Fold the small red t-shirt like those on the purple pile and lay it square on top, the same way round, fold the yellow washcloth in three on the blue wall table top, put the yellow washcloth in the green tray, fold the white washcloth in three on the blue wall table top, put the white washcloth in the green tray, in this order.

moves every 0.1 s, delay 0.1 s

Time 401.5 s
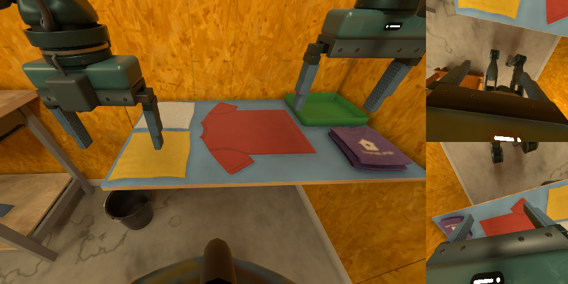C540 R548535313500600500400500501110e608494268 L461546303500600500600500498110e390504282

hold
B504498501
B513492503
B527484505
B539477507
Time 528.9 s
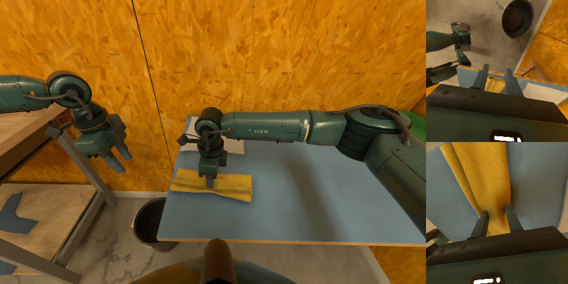C540 R496610332500600500514500599037e568545310 L438587328514599500503500600036e377520275

hold
hold
hold
R500502500500500500493
hold
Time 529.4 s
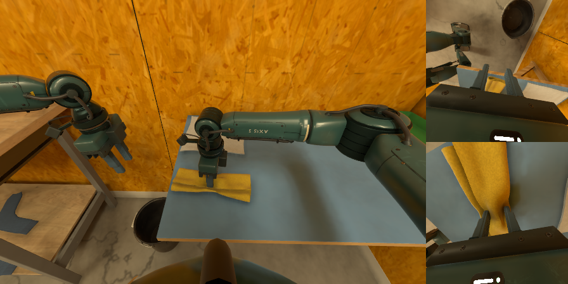C540 R496610332500600500514500599032e568545310 L438587328514599500503500600036e377520275

hold
hold
R500501500500500500494
hold
R501502500500500500490
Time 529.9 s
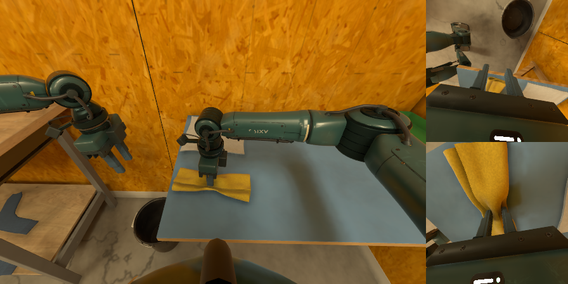C540 R496610332500600500514500599020e568545310 L438587328514599500503500600036e377520275

R501502500500500500490
R500502500500500500493
R500502500500500500493
R500502500499500500494
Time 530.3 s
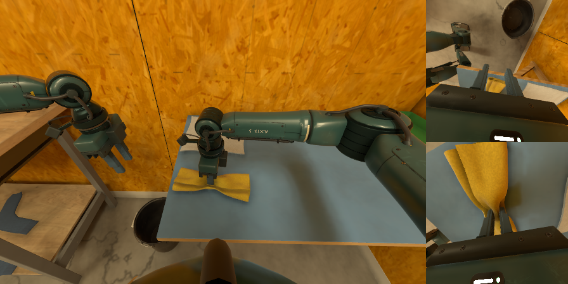C540 R496610332500600500514500599013e568545310 L438587328514599500503500600036e377520275

R500502500499500500494
R500502500500500500494
hold
hold
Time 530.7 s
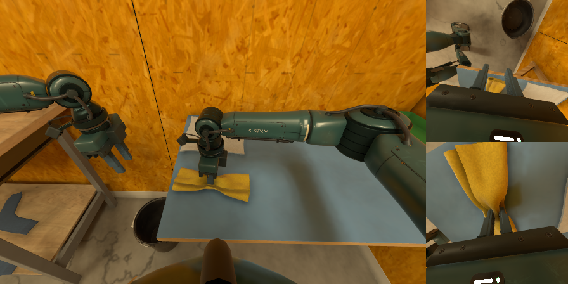C540 R496610332500600500514500599012e568546310 L438587328514599500503500600036e377520275

R500499500
R500496500
R500492500
R500488500
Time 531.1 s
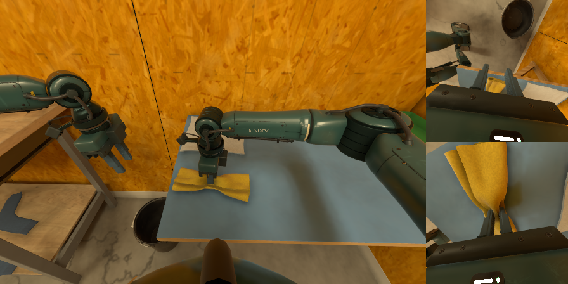C540 R496609332500600500514500599012e568545310 L438587327514599500503500600036e377520275

R500484500
R501482500
R501480500
R502479500
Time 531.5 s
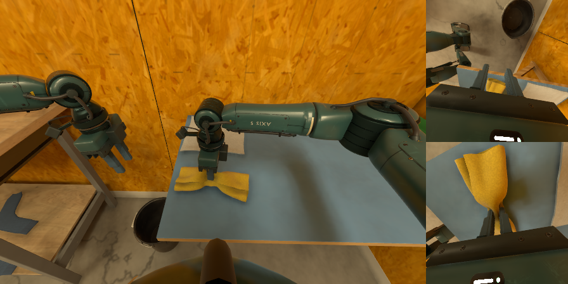C540 R496603332500600500514500599012e569542310 L438587327514599500503500600036e377520275

R503479500
R503481499
R503484499
R503487499
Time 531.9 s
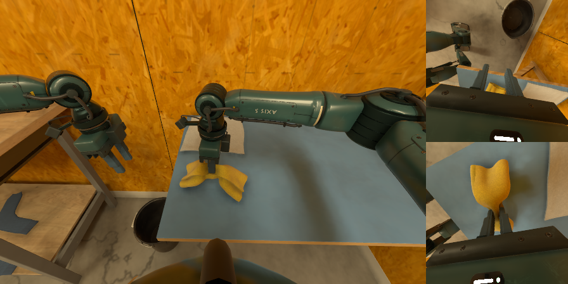C540 R497595332499600500514500599012e570538310 L438587327514599500503500600036e377520275

R502493500
R501497501
hold
R500500500
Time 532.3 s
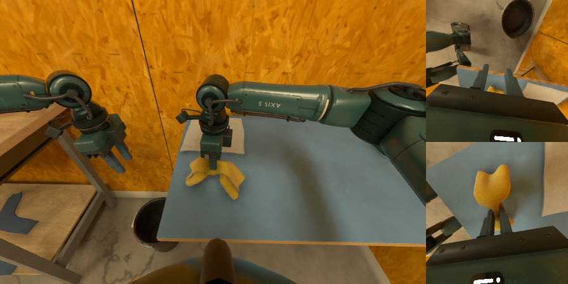C540 R498591332500600500514500599012e571536310 L438587327514599500503500600036e377520275

hold
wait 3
R502496500
R505491500
R508486501
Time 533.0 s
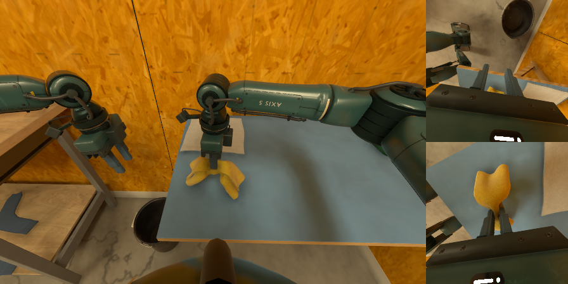C540 R499590332500600500514500599012e571536309 L438587327514599500503500600036e377520275

R511483501
R516480502499499500500
R523477503
R530479504
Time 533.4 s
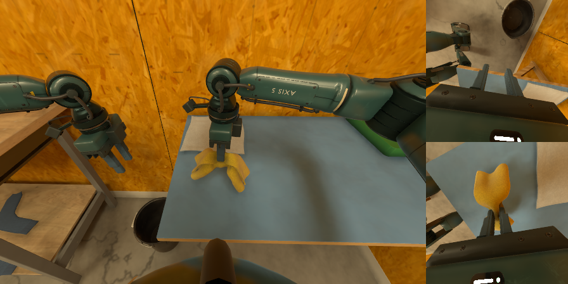C540 R504583332499600500513500599012e575533308 L438587327514599500503500600036e377520275

R536480506500499499500
R540483508500498499500
R542485509
R543488509499498500500
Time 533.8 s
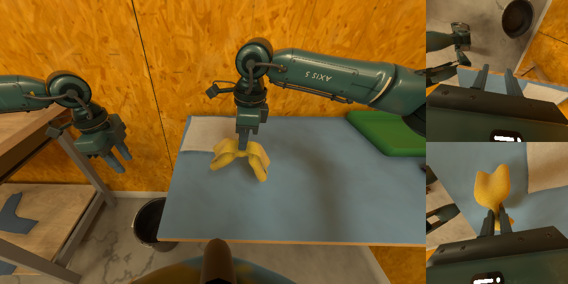C540 R520575335500600500512500599012e586529304 L438587327514599500503500600036e377520275

R543490510
R543493510
R543495510500499500500
R543497510500498500500
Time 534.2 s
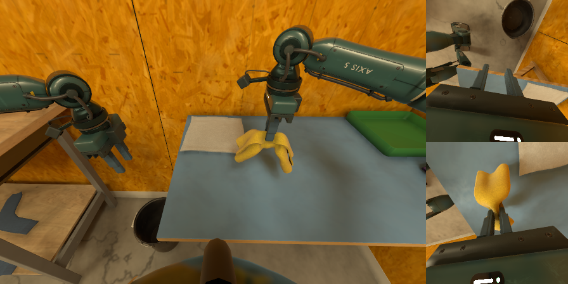C540 R538571339500600500510500599012e598529298 L438587327514599500503500600036e377520275

R543498511
R543498511500498499500
R544498511
R544498511500498500500e515499485
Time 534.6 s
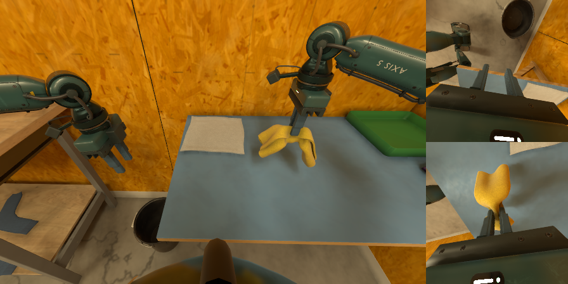C540 R556570344500600500508500600012e606530292 L438587327514599500503500600036e377520275

R544498511
R542498511500498500500
R542498512
R544499512
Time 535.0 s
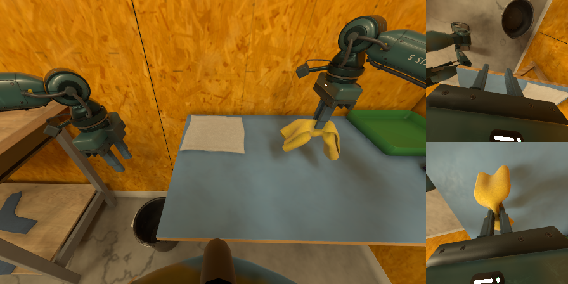C540 R574568349499600500506500600012e612529286 L438586328514599500503500600036e377519275

R544499512499498500500
R542499512
R542499513500498499500
R538500512
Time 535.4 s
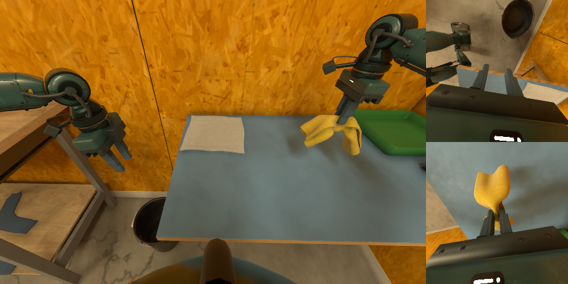C540 R592568354499600499505501600012e614530284 L438586328514599500503500600036e377519275

R534500510
R528500508500498500500
R523499507
R517499506
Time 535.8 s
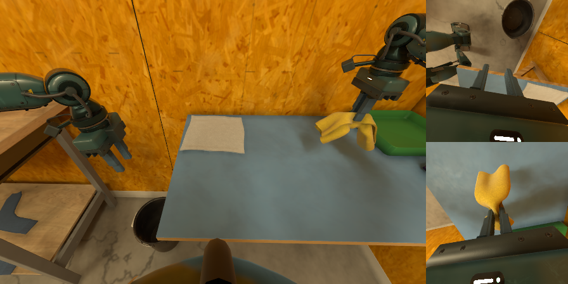C540 R605568358499600499503501600012e613530285 L438586327514599500503500600036e377519275

R512500504
R506500502
hold
hold
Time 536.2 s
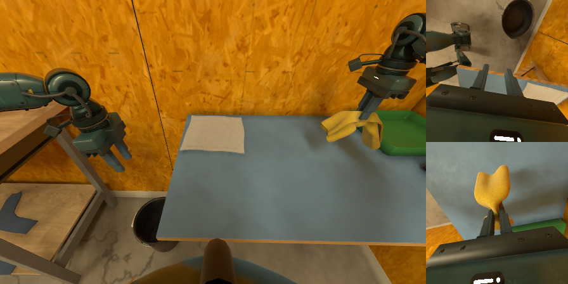C540 R610568359500600499503501600012e612530286 L438586327514599500503500600036e377519275

hold
R500500500500499500500
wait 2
R500500500500499500500
B501499500
B502496500
B503492500
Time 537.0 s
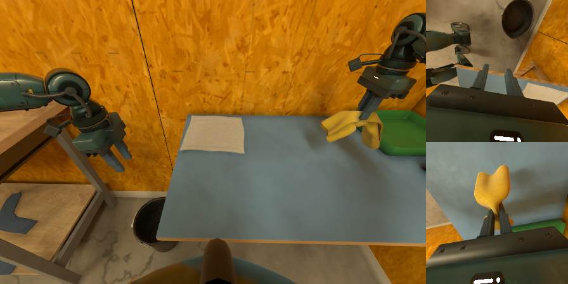C540 R610568359500600500503500600012e612530286 L438586328514599500503500600036e377519275

B505487500
B507484500
B509480500
B510477500
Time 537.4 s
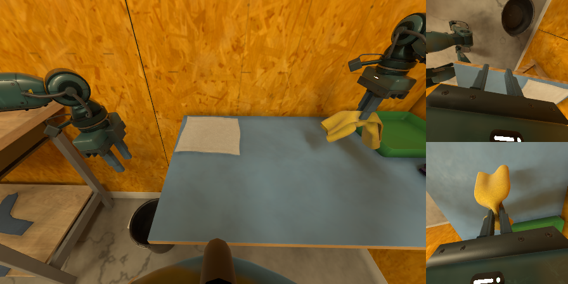C540 R610568359500600500503500600012e611529286 L438586327514599500503500600036e376519275

B511474500
B513471500
B514469500
B515466500
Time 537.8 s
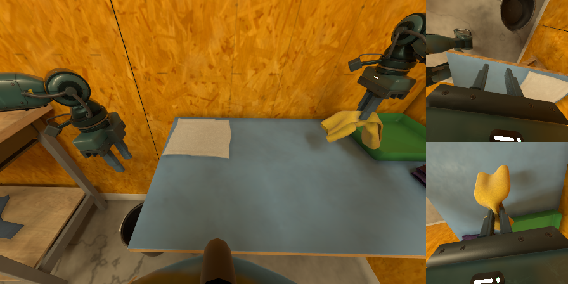C540 R610567359500600500503500600012e610530285 L438586328514599500503500600036e376519274

B516464499
B516462499
B517461500
B518460500
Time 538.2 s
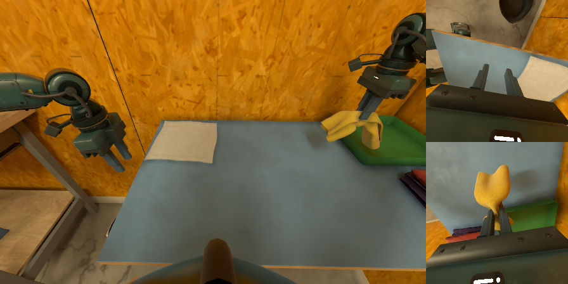C540 R610568359500600500503500600012e610529285 L438586327514599500503500600036e375519274

B518460500
B518460500
B518459500
B517460500
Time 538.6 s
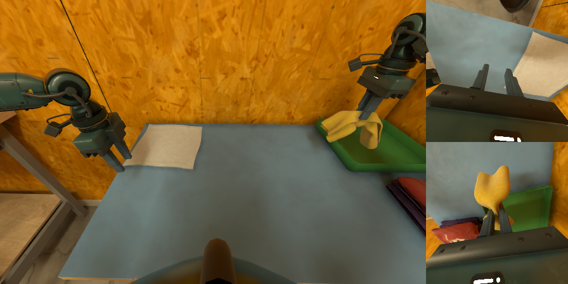C540 R610568359500600500503500600012e610530285 L438586328514599500503500600036e375519274

B517461500
B516463500
B516464500
B515467500
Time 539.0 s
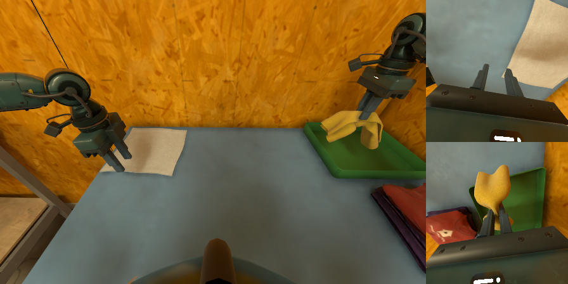C540 R610568359500600500503500600012e610529285 L438586327514599500503500600036e376519274

B514469500
B512471499
B511474499
B510477500
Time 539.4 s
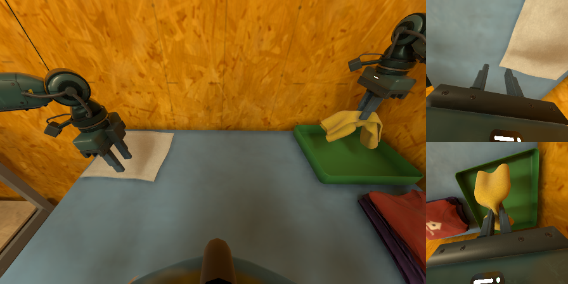C540 R610568359500600500503500600012e610529286 L438586327514599500503500600036e376519274

B508481500
B507485500
B505489500
B503493500
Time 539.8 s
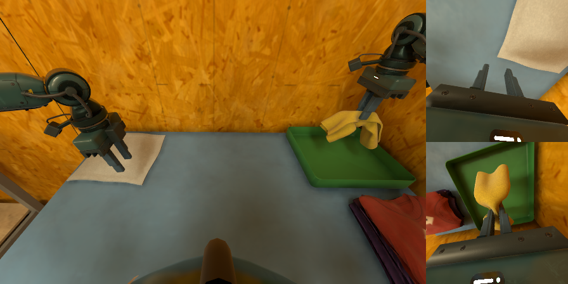C540 R610568359500600500503500600012e611530286 L438586328514599500503500600036e377519275

B501496500
hold
hold
hold
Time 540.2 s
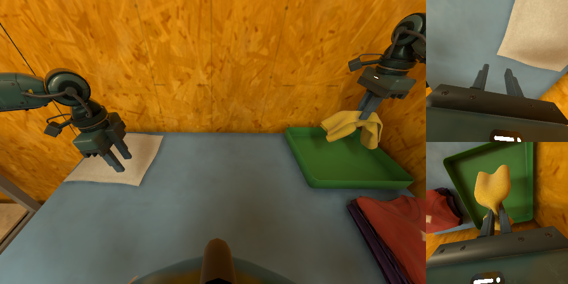C540 R610568359500600500503500600012e612530286 L438586327514599500503500600036e377519275

hold
hold
hold
hold
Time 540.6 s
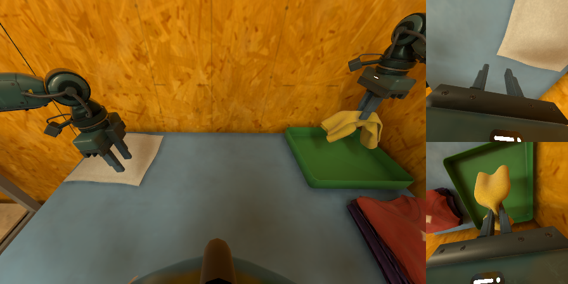C540 R610568359500600500503500600012e612530286 L438586327514599500503500600036e377519275

hold
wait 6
R502501502
R505503503
R507505505
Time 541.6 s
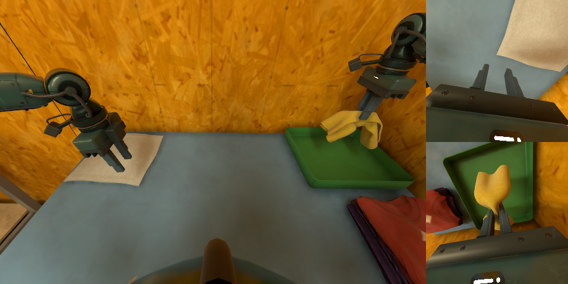C540 R610568360500600500503500600012e612530286 L438586327514599500503500600036e377519275

R509507507
R511510509
R512512510
R511513510
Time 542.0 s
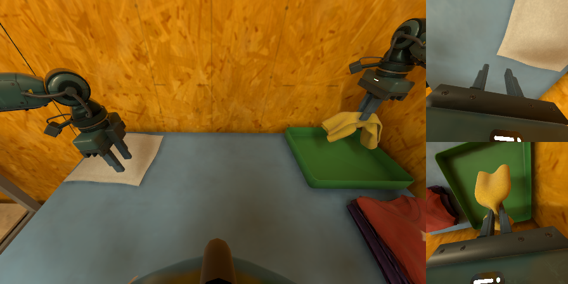C540 R613571362500600500503500600012e609530289 L438586327514599500503500600036e377519275

R509514509
R508515508
R506516508
R505517507
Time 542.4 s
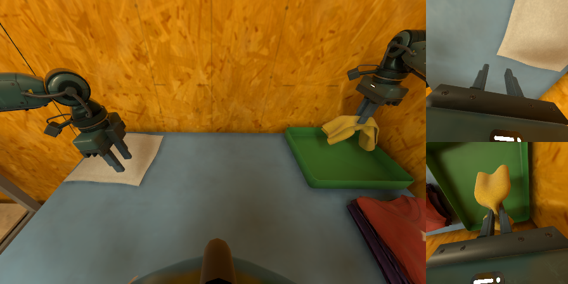C540 R618577366500600500503500600012e605532293 L438586327514599500503500600036e377519275

R504519507
R504519506
R502519504
R498517502
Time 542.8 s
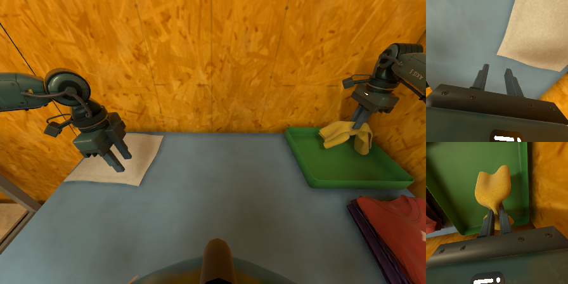C540 R619584369500600499503501600012e601535297 L438586327514599500503500600036e377519275

R494517501
R490516501
R488516501
R489514501
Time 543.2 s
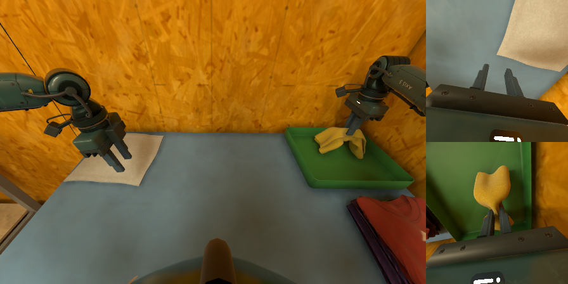C540 R617592370500600500503500600012e601539297 L438586327514599500503500600036e377519275

R492512500
R495509500
R497507500
hold
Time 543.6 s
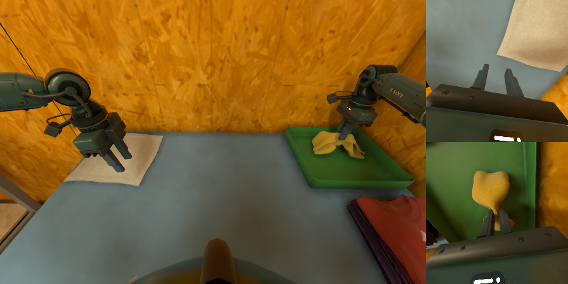C540 R614597370500600500503500600012e602541296 L438586327514599500503500600036e377519275

R499501500
hold
hold
R501497499500499505500
R501494498501499510500
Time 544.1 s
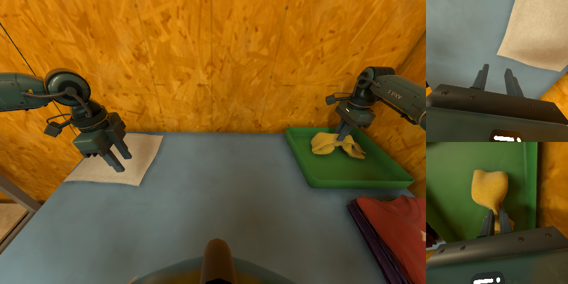C540 R613598370500600500503500600012e602542296 L438586327514599500503500600036e377519275

R501494497501499513500
R501495497500500513500
R500497499500500513500
R499498500500499510500e469497519
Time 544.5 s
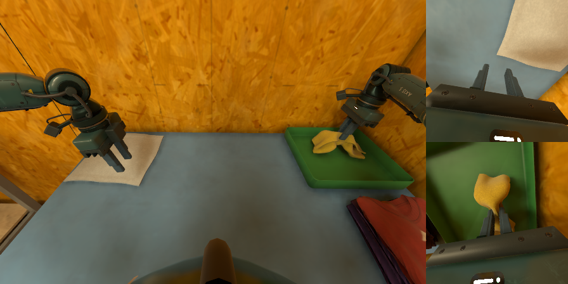C540 R614595369484599501503500600012e600542297 L438586328514599500503500600036e377519275

R497500498500499506500e470497517
hold
hold
hold
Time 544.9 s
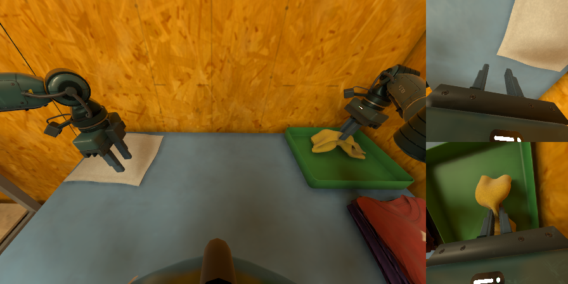C540 R613595369474597501503500600012e590541303 L438586327514599500503500600036e377519275

hold
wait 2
R503503500500500499500e517504491
R504506499500500497500e532507482
R505509497500499497500
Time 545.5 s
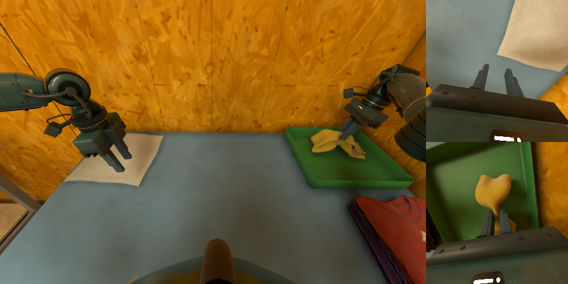C540 R614595369475597501503500600012e592541302 L438586327514599500503500600036e378519275

R504511497500499497500
R505512498500500496500
R505512499500500495500
R504511500500499494500
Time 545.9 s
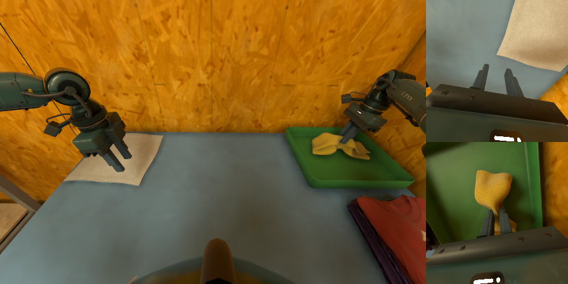C540 R616599368480598501503500600012e600544297 L438586327514599500503500600036e377519275

R501510501500499494500
R500507501500500493500
R500505501500500493500
R500503501500499496500
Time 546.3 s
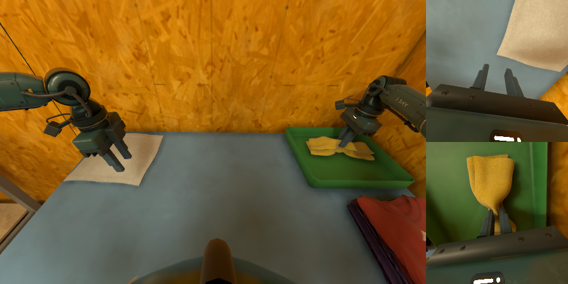C540 R617604368489599501503500600012e603545295 L438586327514599500503500600036e377519275

hold
hold
hold
R497501501500499498500
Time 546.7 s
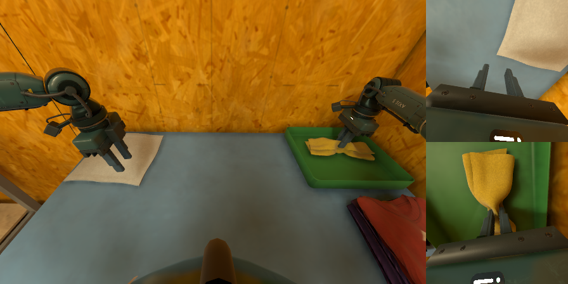C540 R617604368492600501503500600012e603545295 L438586327514599500503500600036e377519275

R495502501500500496500
R494502502500500495500
R493502504500500496500
R491502505500499496500
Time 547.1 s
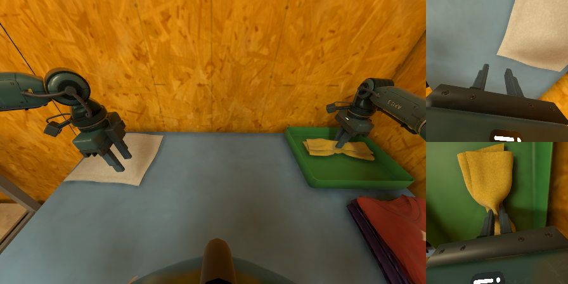C540 R615605369498600501503500600012e604545294 L438586328514599500503500600036e377519275

R491503505499499496500
R493503503
R495504502
R498504501500500500500
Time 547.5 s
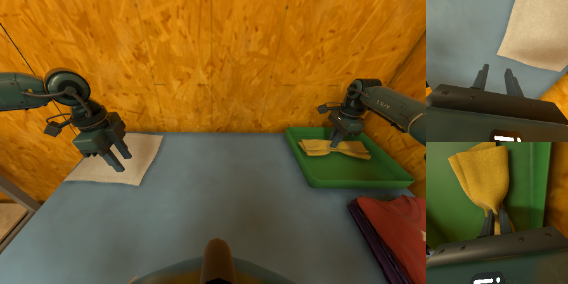C540 R611606371502600500503500600012e601545296 L438586327514599500503500600036e377519275

R499504500
R500503500
R500503500
hold
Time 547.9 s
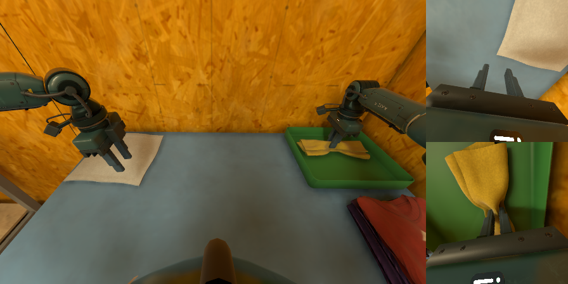C540 R611607371502600500503500600012e601546297 L438586328514599500503500600036e377519275

hold
hold
R500502499500500500510
R500502499500500500512
R500501498
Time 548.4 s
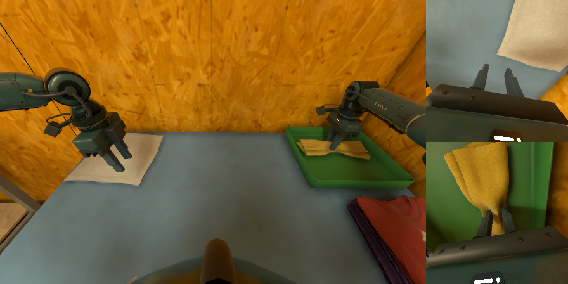C540 R611608371502600500503500600024e601546296 L438586328514599500503500600036e377519275

R500501498500500500506
R500501497
R501501497500500500506
R500501497
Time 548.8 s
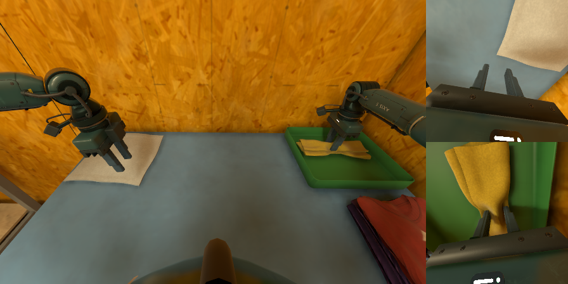C540 R611608370502600500503500600034e602546295 L438586327514599500503500600036e377519275

R500501498500500500506
R500501498
R500501498500500500507
hold
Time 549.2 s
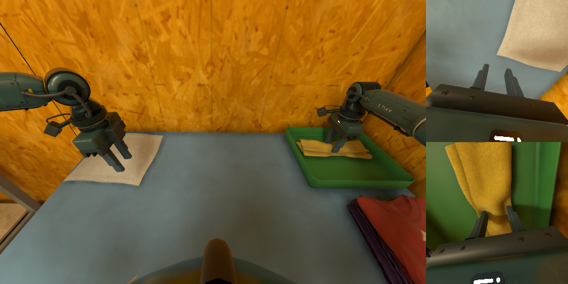C540 R611608369502600500503500600046e604546294 L438586328514599500503500600036e377519275

hold
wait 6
R500494499 L502501501
R500486499 L504502503
R499477500 L506502505
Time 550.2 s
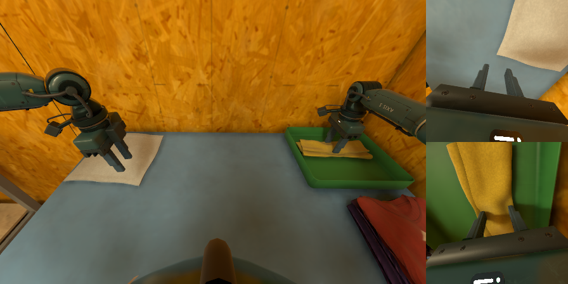C540 R611606368502600500503500600049e604546294 L438586328514599500503500600036e378519275

R497471499500500500497 L507503506
R488465495 L509504507
R479465490 L511505508500501500500
R467475486500500502500 L512505509
